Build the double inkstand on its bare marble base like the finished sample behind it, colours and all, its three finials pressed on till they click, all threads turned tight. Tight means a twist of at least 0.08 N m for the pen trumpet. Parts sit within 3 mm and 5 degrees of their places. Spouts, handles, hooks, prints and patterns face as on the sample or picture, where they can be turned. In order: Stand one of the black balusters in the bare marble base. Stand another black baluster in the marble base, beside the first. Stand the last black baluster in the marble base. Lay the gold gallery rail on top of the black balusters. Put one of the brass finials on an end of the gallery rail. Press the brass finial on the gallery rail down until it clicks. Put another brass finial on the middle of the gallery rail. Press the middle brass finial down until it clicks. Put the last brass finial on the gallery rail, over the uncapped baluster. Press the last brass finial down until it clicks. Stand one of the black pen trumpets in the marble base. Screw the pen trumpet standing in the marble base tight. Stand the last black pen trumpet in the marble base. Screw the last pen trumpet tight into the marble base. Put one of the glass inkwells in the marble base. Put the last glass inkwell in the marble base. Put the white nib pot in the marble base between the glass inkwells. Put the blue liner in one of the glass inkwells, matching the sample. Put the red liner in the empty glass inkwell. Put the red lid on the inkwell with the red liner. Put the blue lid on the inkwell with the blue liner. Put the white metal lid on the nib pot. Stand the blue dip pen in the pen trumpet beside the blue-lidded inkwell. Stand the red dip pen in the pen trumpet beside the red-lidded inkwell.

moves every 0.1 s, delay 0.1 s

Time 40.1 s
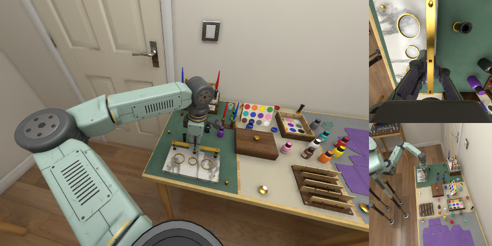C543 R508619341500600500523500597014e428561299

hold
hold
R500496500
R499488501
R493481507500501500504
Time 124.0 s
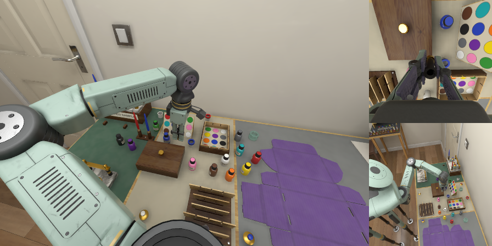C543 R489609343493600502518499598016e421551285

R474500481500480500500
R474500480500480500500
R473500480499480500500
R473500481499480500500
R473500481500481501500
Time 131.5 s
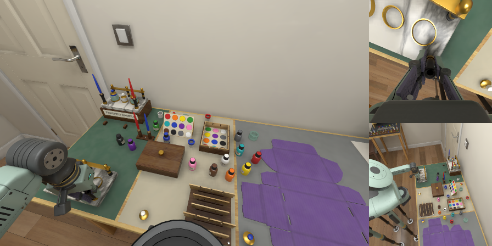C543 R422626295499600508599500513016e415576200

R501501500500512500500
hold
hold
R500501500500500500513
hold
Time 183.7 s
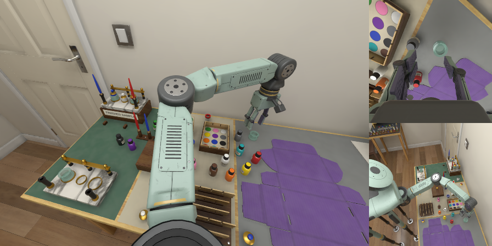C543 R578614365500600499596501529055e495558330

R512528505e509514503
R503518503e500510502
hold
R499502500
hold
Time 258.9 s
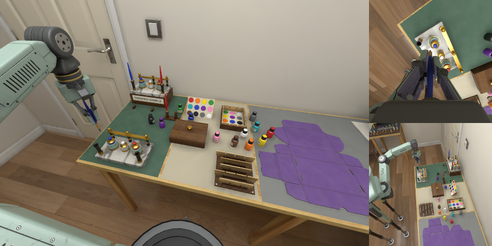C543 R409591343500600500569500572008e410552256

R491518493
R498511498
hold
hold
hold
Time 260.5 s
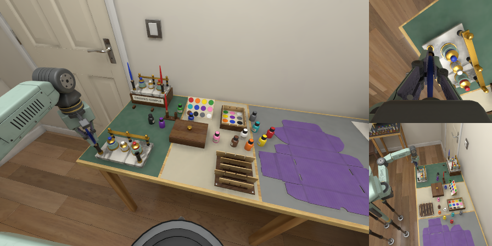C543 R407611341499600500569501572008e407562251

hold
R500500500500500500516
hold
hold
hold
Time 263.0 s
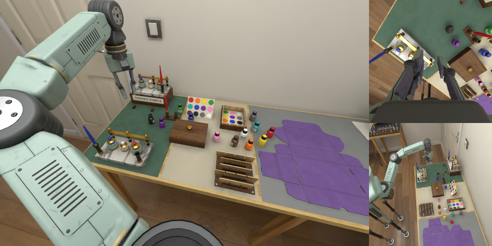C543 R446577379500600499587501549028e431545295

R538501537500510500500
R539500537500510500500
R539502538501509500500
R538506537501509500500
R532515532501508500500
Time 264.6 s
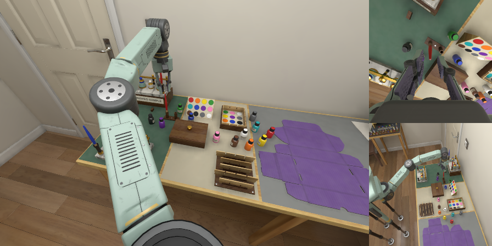C543 R474595404500600500596500529028e454555318

R500538499
R500543500
R500538500
R500530500
R500520500
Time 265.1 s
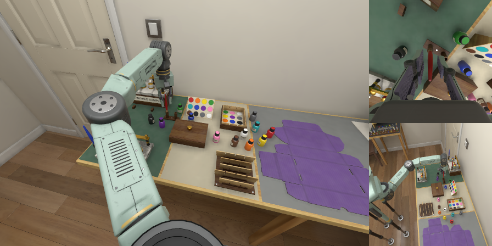C543 R474613404500600500596500529028e448564318

R500509500
hold
R500500500
R500500500500500500479
hold
hold
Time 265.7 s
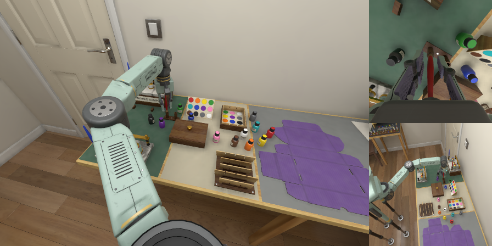C543 R474617404500600500596500529026e448565318

hold
hold
hold
hold
R500500500500500500497
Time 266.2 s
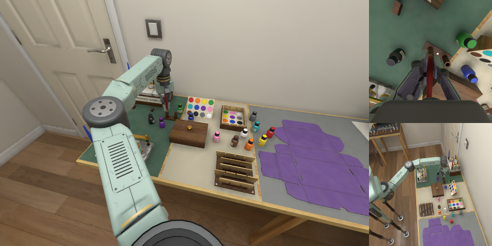C543 R474617404500600500596500529008e448565318

R500498500
R500491500
R500482500
R500474500
R500469499
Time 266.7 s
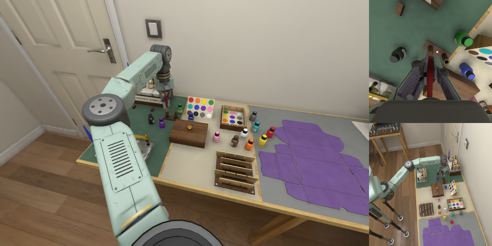C543 R473610404500600500596500529008e449562318

R497466490
R494467480
R489473466
R486480453
R483488446e458487458
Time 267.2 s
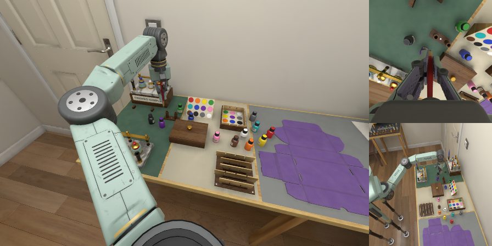C543 R470595390500600501596500529008e439553307

R483492445
R484496446
R484498444
R484499444
R484499445
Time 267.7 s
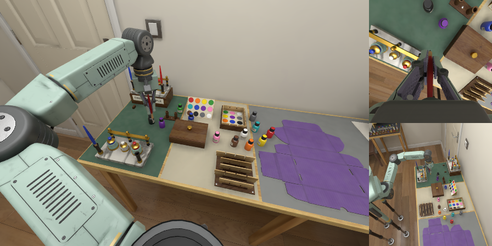C543 R461593362500600501596500529008e420550283

R483501446
R483502445
R485503450
R488504457e489504459
R492507470
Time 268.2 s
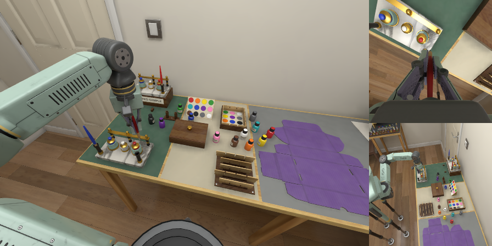C543 R453593335500600501596500529008e410553257

R496509484
R498508494
hold
hold
hold
R499506499499500500500
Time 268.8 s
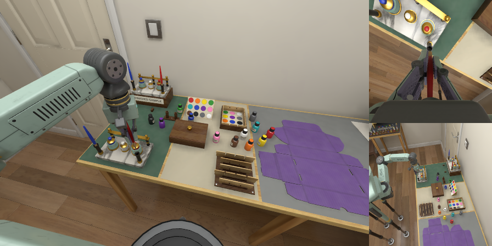C543 R452596331500600500596500529008e409554253

R499512498
R499514498
R500513499
R500518500
R500524500
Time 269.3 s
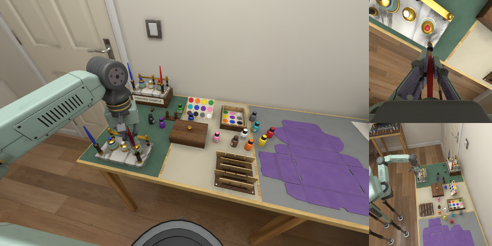C543 R451602330500600499596500529008e408558253

R500523500
R500517500
R500509500
R500503500
hold
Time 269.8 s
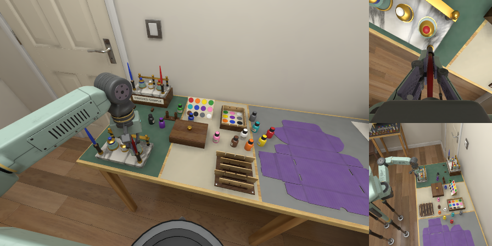C543 R451611330500600499596500529008e407562253

hold
R500500500500500500516
hold
hold
hold
hold
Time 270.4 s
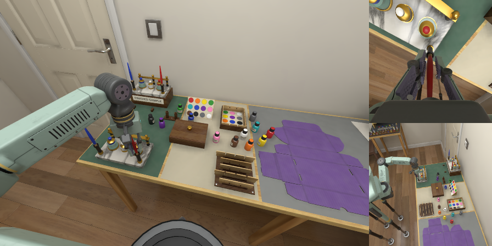C543 R451611330500600499596500529024e407562253

hold
R500496500
R500488500
R500476500
R500463500
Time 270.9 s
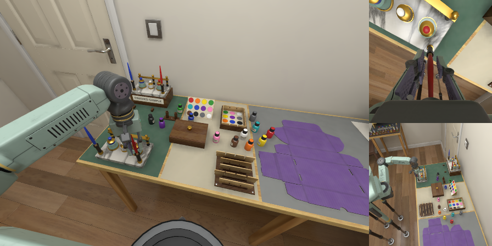C543 R452608330500600499596500529024e408559253

R500455500
R499449500e509474502
R494450499e509475500
R486452498e507480497
R476462497500500500540e504487493
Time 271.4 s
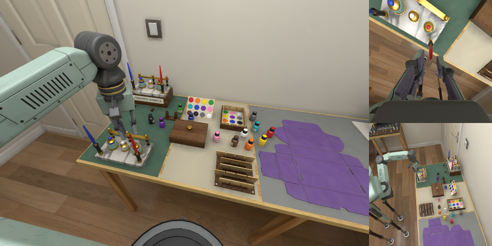C543 R450583330500600499596500529024e412547253

R466475495500500500540e501495489
R466488495500500500540
R474498497500500500540
R486504498500500501540
R494503499500500501540
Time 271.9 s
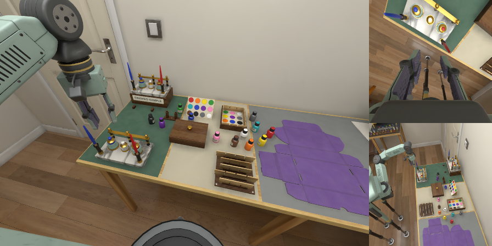C543 R436574328501600500596499529048e411548248

R499501500500500501540
R500500501500500500540
R500500501500500500540
R500500500500500500540
R500500500500500500532
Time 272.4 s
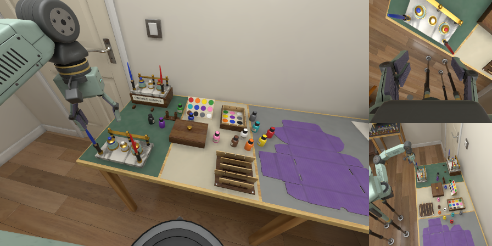C543 R435574328500600500596500529092e411548248

hold
R500500500
hold
hold
hold
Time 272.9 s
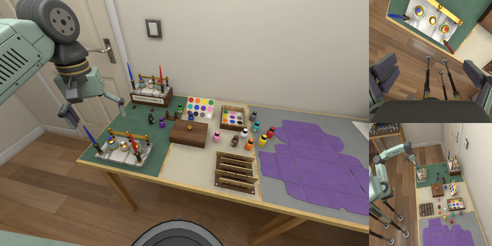C543 R435574328500600500596500529120e411548248

hold
hold
hold
hold
hold
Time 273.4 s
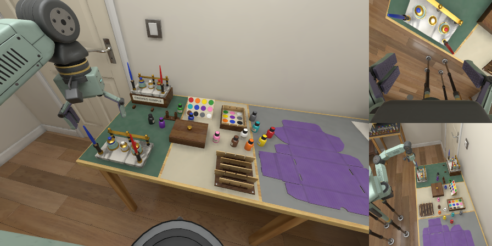C543 R435574328500600500596500529120e411548248

hold
hold
hold
hold
hold
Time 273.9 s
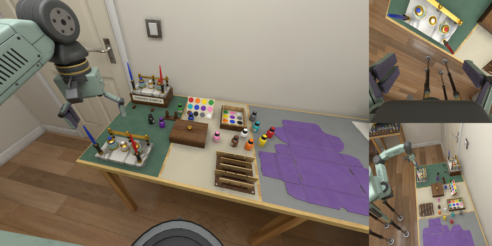C543 R435574328500600500596500529120e411548248

done
